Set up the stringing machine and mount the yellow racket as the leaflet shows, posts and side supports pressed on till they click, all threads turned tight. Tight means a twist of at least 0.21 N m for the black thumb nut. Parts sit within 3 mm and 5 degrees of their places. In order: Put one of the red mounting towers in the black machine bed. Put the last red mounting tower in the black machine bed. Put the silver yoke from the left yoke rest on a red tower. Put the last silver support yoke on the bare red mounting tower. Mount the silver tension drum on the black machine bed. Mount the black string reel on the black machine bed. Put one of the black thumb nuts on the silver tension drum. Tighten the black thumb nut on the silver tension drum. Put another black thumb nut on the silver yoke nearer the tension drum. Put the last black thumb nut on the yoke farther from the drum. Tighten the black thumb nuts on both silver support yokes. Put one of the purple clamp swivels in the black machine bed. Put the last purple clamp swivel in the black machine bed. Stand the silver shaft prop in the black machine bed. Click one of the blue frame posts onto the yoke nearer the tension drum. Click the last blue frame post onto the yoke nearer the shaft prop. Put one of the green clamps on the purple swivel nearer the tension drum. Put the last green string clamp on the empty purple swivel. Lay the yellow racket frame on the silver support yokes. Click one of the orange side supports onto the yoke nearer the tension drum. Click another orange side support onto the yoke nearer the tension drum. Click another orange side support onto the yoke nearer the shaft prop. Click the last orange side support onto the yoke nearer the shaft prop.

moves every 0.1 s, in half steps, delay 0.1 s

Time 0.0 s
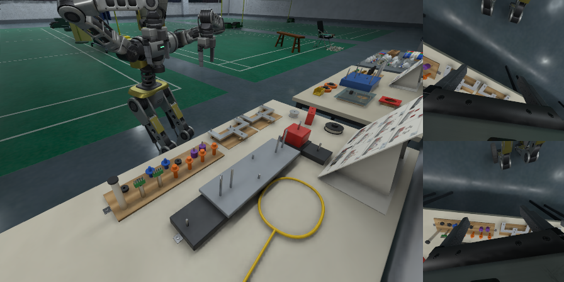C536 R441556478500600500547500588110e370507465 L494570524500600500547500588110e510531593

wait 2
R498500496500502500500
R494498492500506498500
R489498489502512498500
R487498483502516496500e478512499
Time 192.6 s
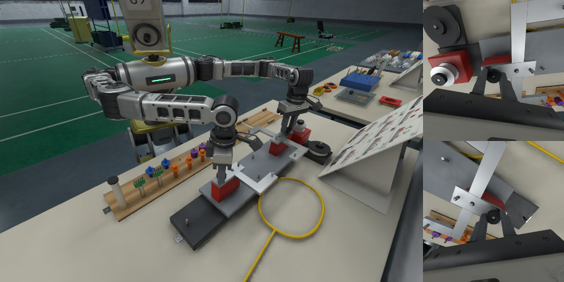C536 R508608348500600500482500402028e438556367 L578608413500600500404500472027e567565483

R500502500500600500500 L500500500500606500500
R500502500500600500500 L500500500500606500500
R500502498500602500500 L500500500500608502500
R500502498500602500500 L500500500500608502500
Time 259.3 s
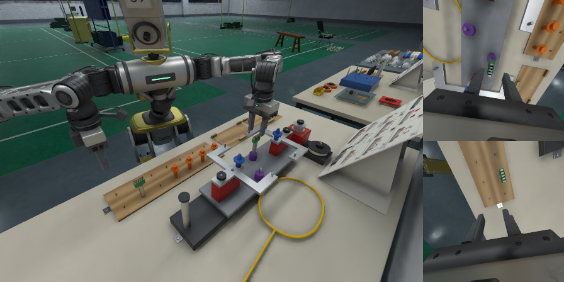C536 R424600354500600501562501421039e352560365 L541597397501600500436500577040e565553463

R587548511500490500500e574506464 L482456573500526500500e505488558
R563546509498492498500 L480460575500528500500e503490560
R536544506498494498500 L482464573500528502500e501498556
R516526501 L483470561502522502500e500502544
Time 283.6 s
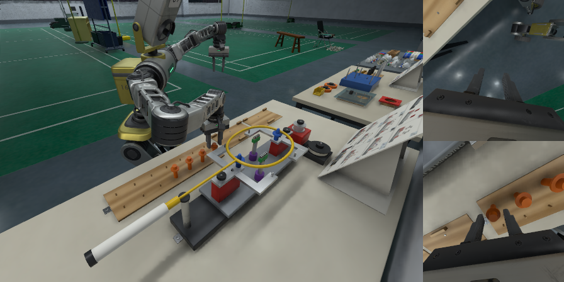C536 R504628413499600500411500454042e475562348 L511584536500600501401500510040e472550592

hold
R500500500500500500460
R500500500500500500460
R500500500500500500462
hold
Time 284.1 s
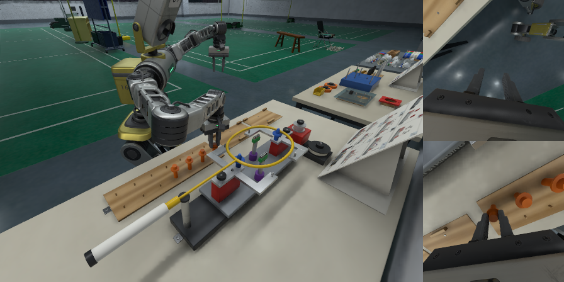C536 R504628413499600500411500454016e475562348 L511584536500600501401500510040e472550592

hold
R500498500
R500486500
R500470500
R504452500500494500500
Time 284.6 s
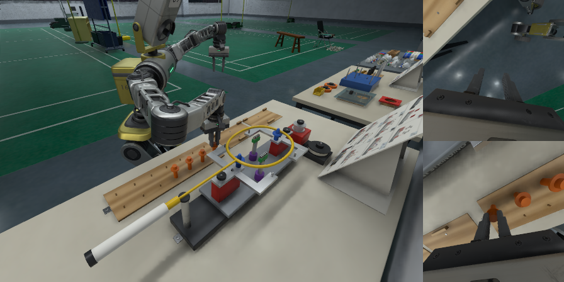C536 R504626413499600500411500454016e475562348 L511584535500600501401500510040e472550592

R512436499500486500500
R526426497500480500500
R542422496500478500500e515466513
R556422497500476500500
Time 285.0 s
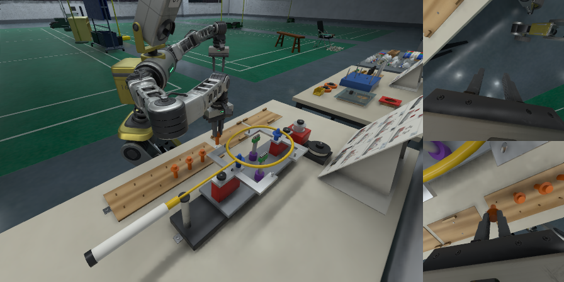C536 R508611413500600501417500444016e475558348 L511584535500600501401500510040e472550592

R564426497498474500500
R570432494498474500500
R572432494500476500500
R572434494500476500500
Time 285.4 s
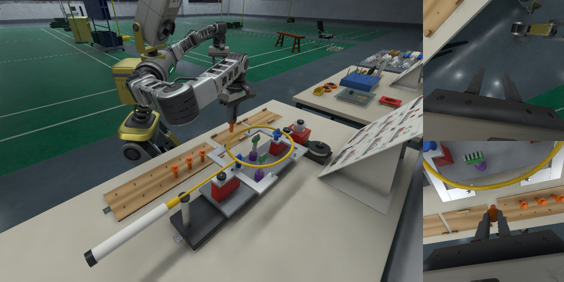C536 R525592411499600500431499427016e483550354 L511584536500600501401500510040e472551591

R572438494500476500500
R562460497500478498500
R546494498500484498500
R528514497500490500500
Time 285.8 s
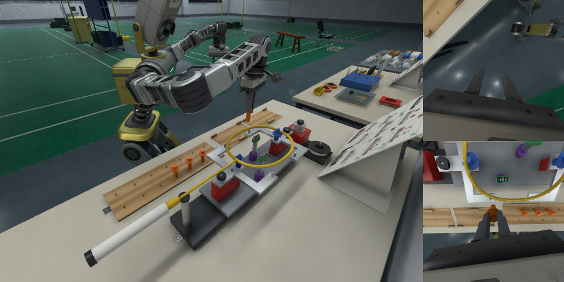C536 R537583411499600500443500418016e488546360 L511584536500600501401500510040e472551591

R510514497
R502506500
R500502500
hold
hold
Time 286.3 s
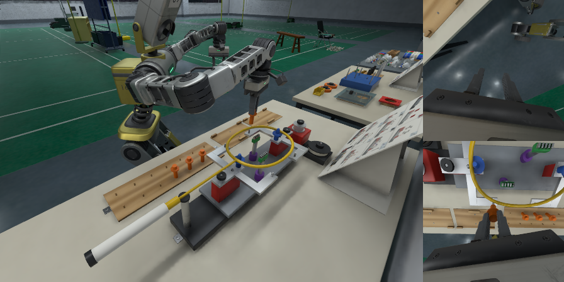C536 R539586410499600500446499416016e490547361 L511584536500600501401500510040e472551591

hold
R498502500
R498506500498500498500
R498506502
R496506502
R498508502
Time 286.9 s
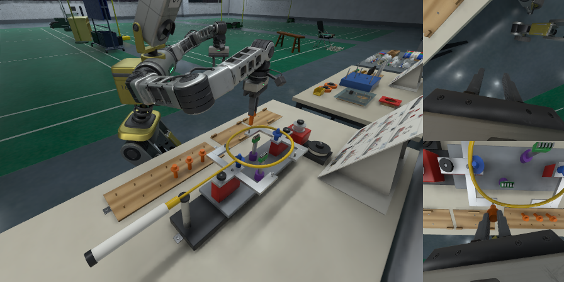C536 R539587410500600499446499416016e490548361 L511584536500600501401500510040e472551591

R500510500
R500512500
R500512500
R500510500e500498500
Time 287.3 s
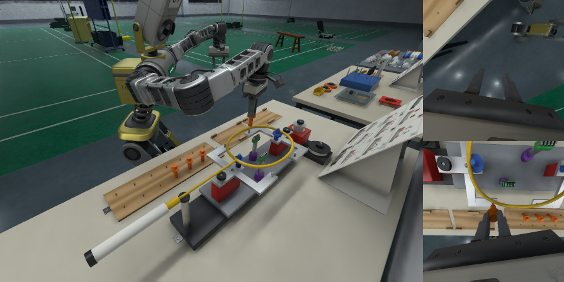C536 R539589410499600499445499416016e490549361 L511584536500600501401500510040e472551591

R500510500e500498500
R500510500
R500512500
R500510500
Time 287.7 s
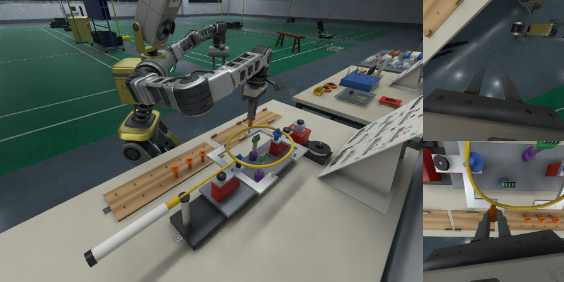C536 R539591410499600499446499416016e489549360 L511584536500600501401500510040e472550592

R500510500
R500510500
R500512500
R500512500
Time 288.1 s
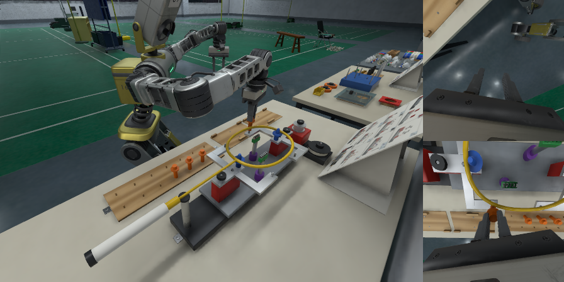C536 R539594410499600499446499416016e489550360 L511584536500600501401500510040e472550592

R500510500
R500510500
R500510500
R500508500
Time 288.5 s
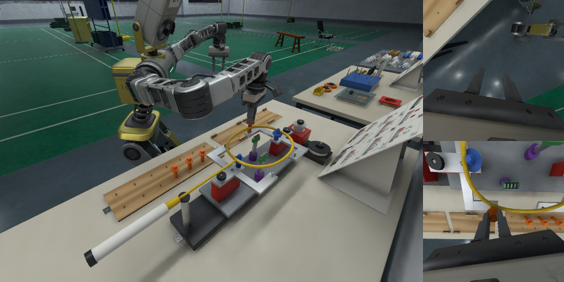C536 R539596411499600499446499416016e489551360 L511584536500600501401500510040e472550592

hold
hold
R500510500
R500514500
R500518500
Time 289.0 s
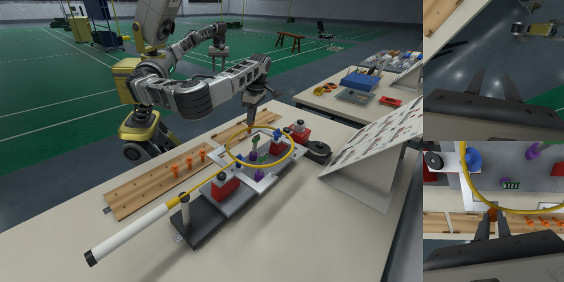C536 R539597411500600499445499416016e489551360 L511583536500600501401500510040e472550592

R500522498
hold
hold
R500508500
R500498500
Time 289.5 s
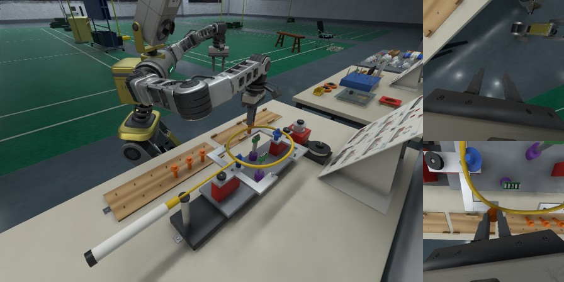C536 R539597411500600499446500416016e489551359 L511584536500600500401500510040e472550592

R498496500
hold
hold
R500500500500500500500
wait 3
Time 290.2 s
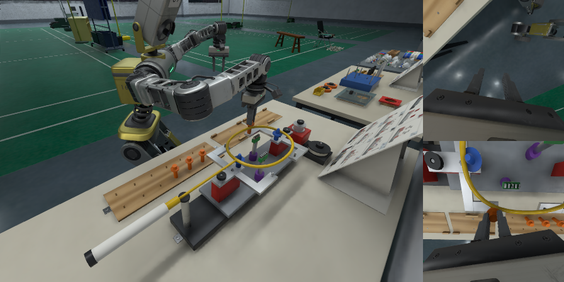C536 R539597411500600499446500416016e489551359 L511583535500600501401500510040e472550592

R500500500500500500525
hold
hold
hold
R496490498500496500500
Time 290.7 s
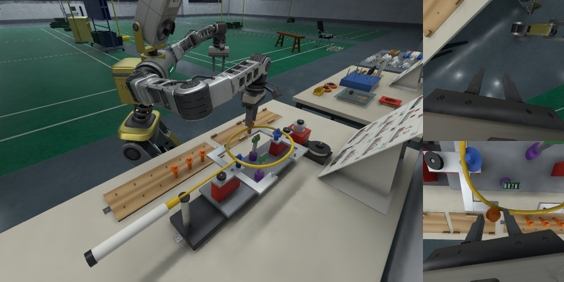C536 R539597411500600500446500416041e489551359 L511584535500600501401500510040e472550592

R490466497498488502500
R480452493498476502500
R457458486500456500500
R439472477500442500500
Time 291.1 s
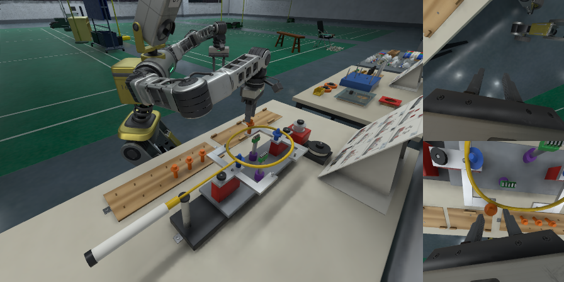C536 R537591410499600499454498411041e488549359 L511584536500600501401500510040e472550592

R433480476500438500500
R433484478500438500500
R433484478502436502500
R435484477502440502500
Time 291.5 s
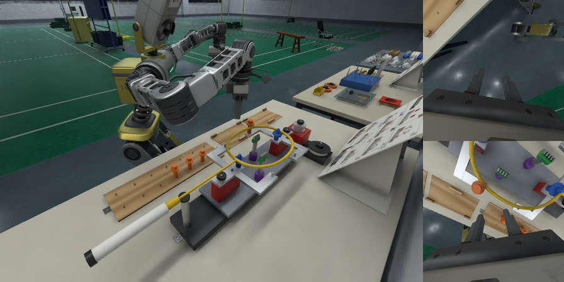C536 R520585404501600499505499400041e476551350 L511584536500600500401500510040e472550592

R441486481500446500500
R455490486500458500500
R480496493500480502500
R496500498
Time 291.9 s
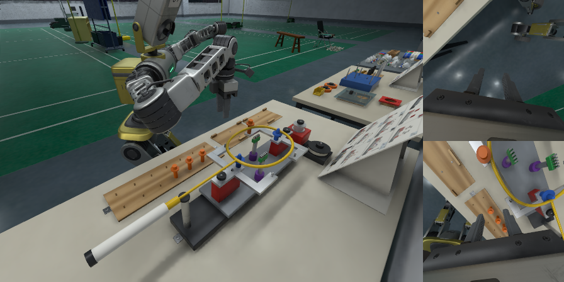C536 R509583401501600500540499409041e469552346 L511584536500600500401500510040e472550592

hold
R500500500
B500500499
B500500494
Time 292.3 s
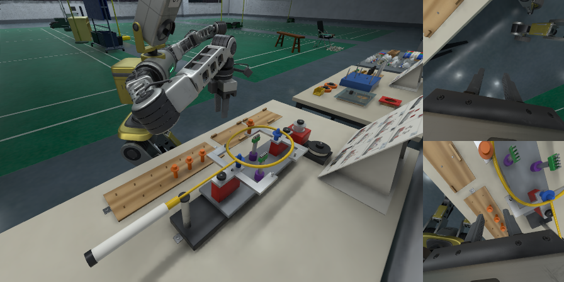C536 R509583400500600500541500409041e469552346 L511584535500600501401500510040e472550591

B500500487
B500500479
B500500471
R500500498 B501500463
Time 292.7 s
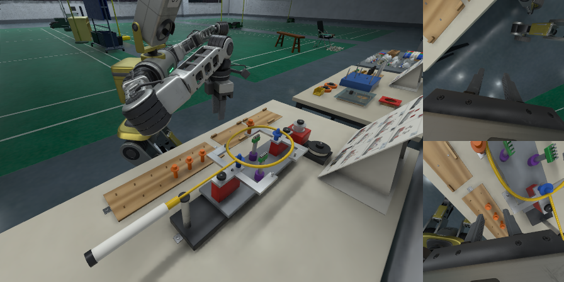C536 R505583397500600500536500407041e464552344 L514584531500600501401500515040e476550590

L500500498 B501500457
L502500498 B501500451
R498500500 B500500445
B500500439
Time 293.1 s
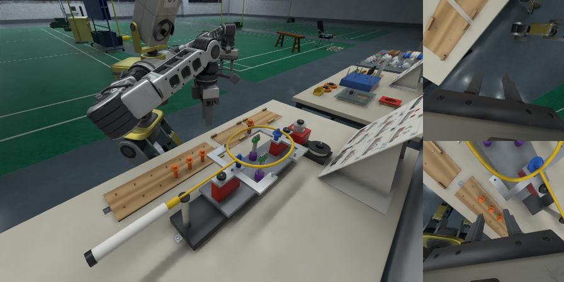C536 R495583386500600500522500403041e448552341 L523584518500600500404500529040e492550582

B501500434
B501500430
B501500426
B501500423
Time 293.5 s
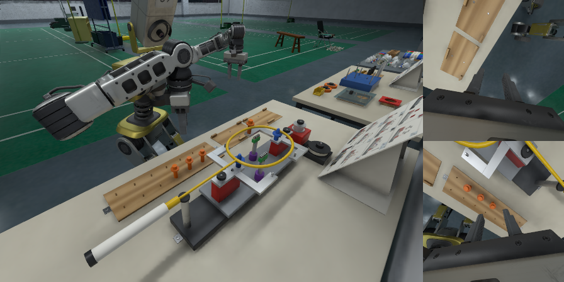C536 R476583374500600500502500400041e421552339 L531584497500600500412500548040e514550567

L500500498 B501500421
B501500420
B501500419
B501500419
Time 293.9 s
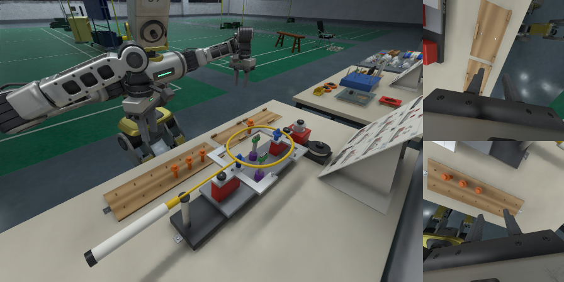C536 R448583364500600500474500404041e383552347 L535584467500600500429500571040e540550536

B501500421
B500500422
B500499424
R498500500 B501500428
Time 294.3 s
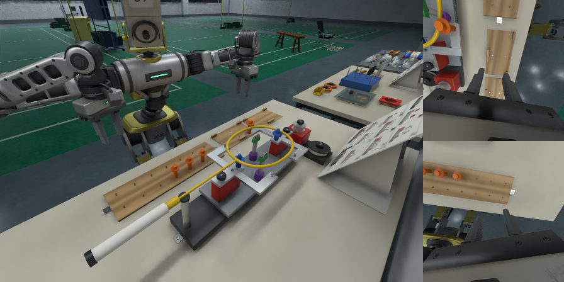C536 R425583362500600500454500411041e361552358 L533584444500600500446500584040e551550514

B501500432
R502500500 B501500436
L500500502 B501500441
B501500446
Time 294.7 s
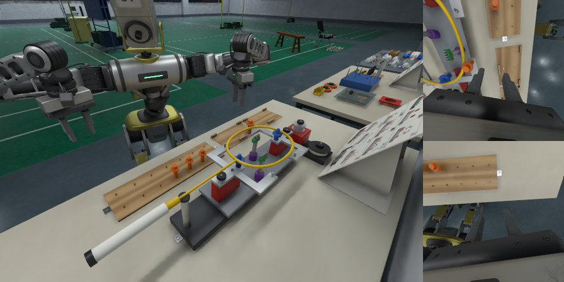C536 R401583365500600500435500424041e335552379 L524584421501600500467500594040e558550480

B500500453
B500500460
B500500466
R502500500 B500500473
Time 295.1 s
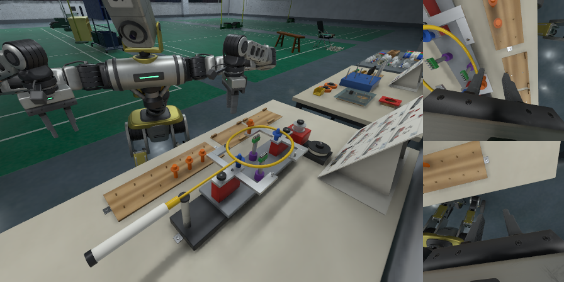C536 R388583370500600500425500433041e324552392 L518584409501600500479500598040e559550464

L500500502 B500500482
B501500490
R502500500 L502500502
hold
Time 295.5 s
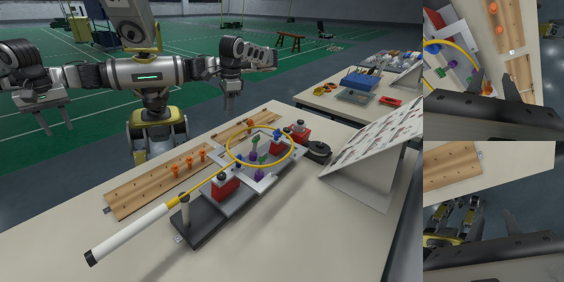C536 R385583371500600500423500436041e321552395 L515584406501600500483500599040e559550459

hold
hold
hold
L484520497500506500503
L468542494500514500500
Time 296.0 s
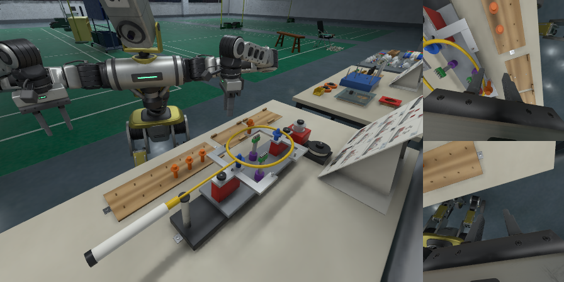C536 R385583371500600500423500436041e322552395 L516584406501600500483500599040e559550459

L456560492500520500500
L447570491500524500500
L441574489500526502503
L441574489500526502503
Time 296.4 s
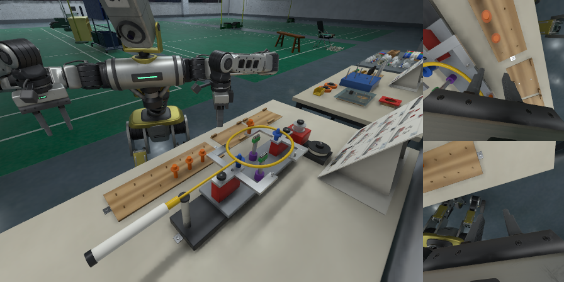C536 R385583371500600500423500436041e322552395 L506596404501600500497500600040e558553453

L445574491500526500500e485514449
L449572491500524500500
L464562494498516502500
L480550497498510502500
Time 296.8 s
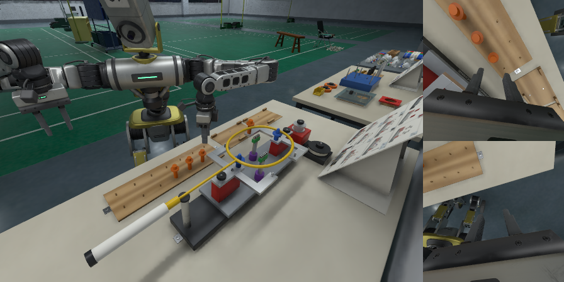C536 R385583371500600500423500436041e322552395 L494613402501600500517499599043e554557441

L494526500500506500500
L498508500
L500500500
hold
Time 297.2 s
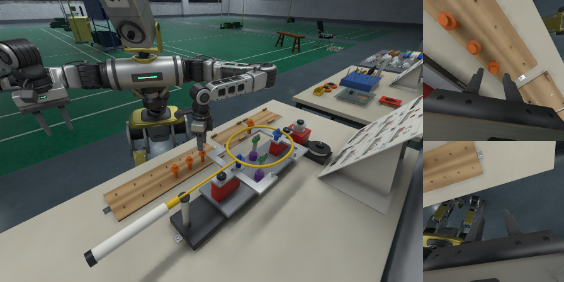C536 R385583371500600500423500436041e322552395 L491620402500600500522500598043e553560438

hold
hold
L502520500
L502538500
L502538500498500502500
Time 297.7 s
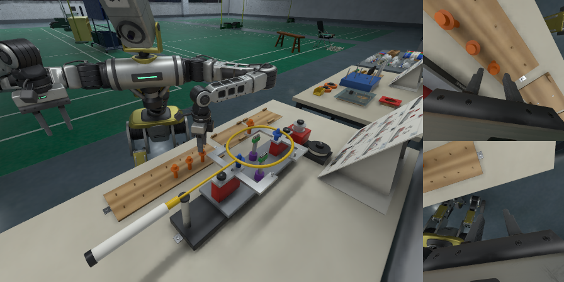C536 R385583371500600500423500436041e322552395 L491623402500600500522500598043e553561438

L500530500
L500516500500500500500
hold
L500500500
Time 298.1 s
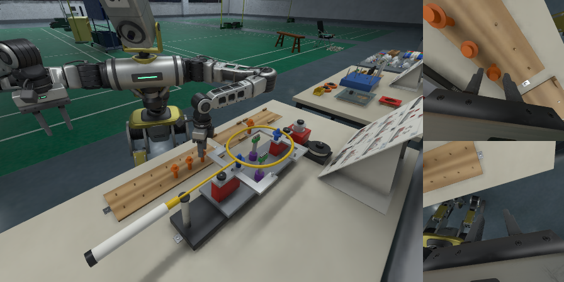C536 R385583371500600500423500436041e322552395 L491628402500600500522500598043e553564438

hold
L500500500500500500460
L500500500500500500460
L500500500500500500474
hold
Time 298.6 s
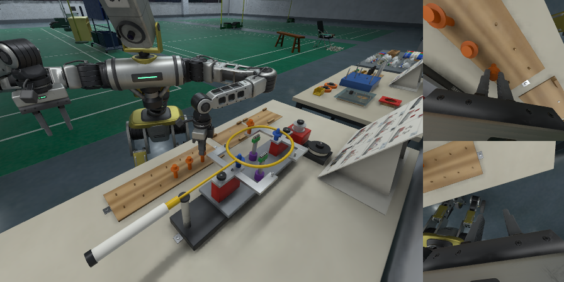C536 R385583371500600500423500436041e322552395 L491628402500600500522500598017e553564438

hold
L500498500
L500494500
L500476500
L500456500500496500500
L500432500500488500500
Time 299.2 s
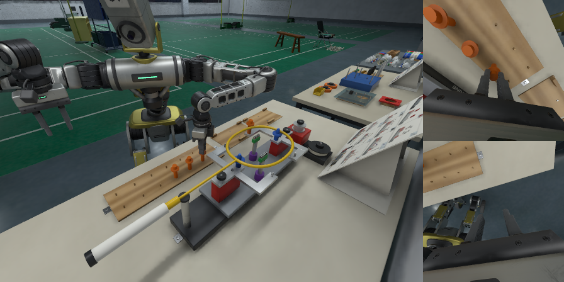C536 R385583371500600500423500436041e322552395 L492625402500600500522500598017e553563438

L500414500500482500500e498454504
L500402500500478500500
L500396500500474500500
L504394500502474500500
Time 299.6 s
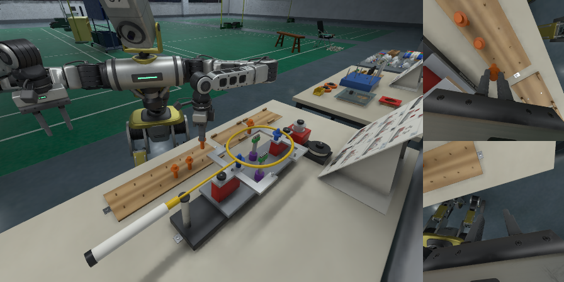C536 R385583371500600500423500436041e322552395 L492607402500600499509501600017e553554440

L512396497502474500500
L535408488500474500500
L563428479500474500500
L587458471500474500500
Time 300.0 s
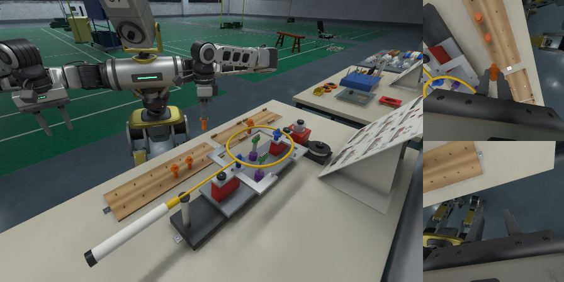C536 R385583371500600500423500436041e322552395 L495584400499600499489501599017e553546442

L598484467500474500500e516506539
L602498465500474500500
L604500464500476498500
L604502464500476498500
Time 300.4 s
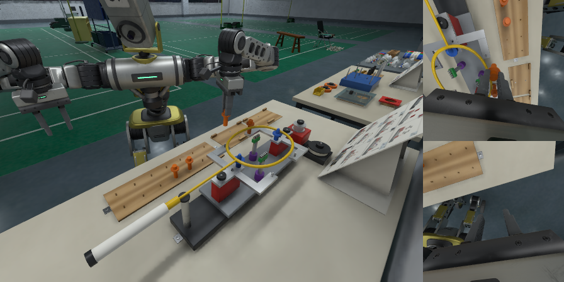C536 R385583371500600500423500436041e322552395 L519578392498600500467500594017e556548451

L604502464500474498500
L604502464500474498500
L604500464500474498500
L604502464500474498500
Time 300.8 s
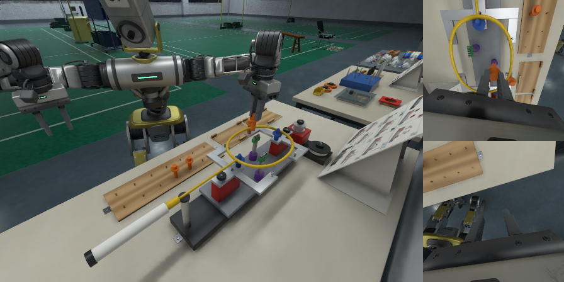C536 R385583371500600500423500436041e322552395 L542578385498600500449499586017e557549450

L604504464500474498500
L604508464500474498500
L596516465498476496500
L571530474498482496500
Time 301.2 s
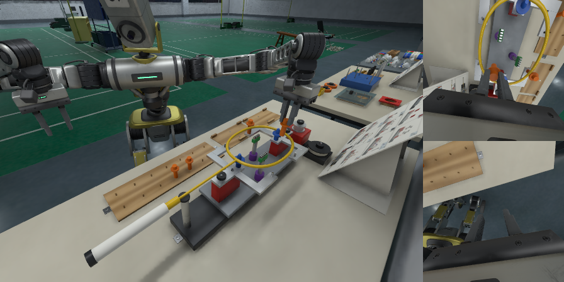C536 R385583371500600500423500436041e322552395 L565579377498600500433499574017e554548443

L543542484500486498500e495504484
L520532491500492498500
L504514498
L500504500
